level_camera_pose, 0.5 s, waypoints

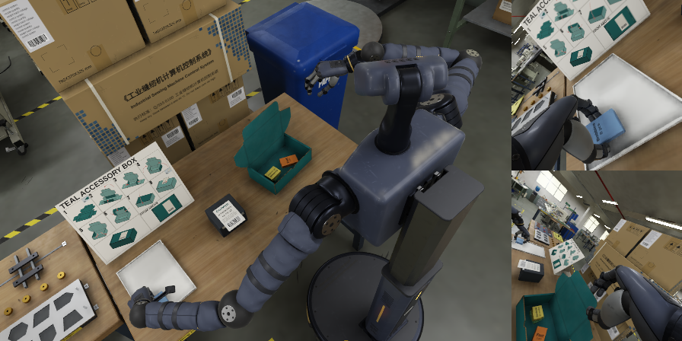R 87 866 986, -50 87 -2, -87 -50 -3, 25, tips 15 27 124, 24 67 125, 6 67 125, -10 40 66, -22 39 60. L -536 1228 390, 0 100 0, 64 0 -77, 46, tips 15 -14 124, 23 -76 125, 6 -75 126, -10 -40 66, -21 -39 59. Base. Camera 2047, -11 79 60, 99 14 0
R522717496450587498413450497025t500500500i500500500m500500500r500500500l500500500 L366807348500600500564500423046t500500500i500500500m500500500r500500500l500500500 B500500500

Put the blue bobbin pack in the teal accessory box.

R522717496450587498413450497026t500500501 L366797348500600500564500423028t501486498i499507499m500506498r500500494l501499496
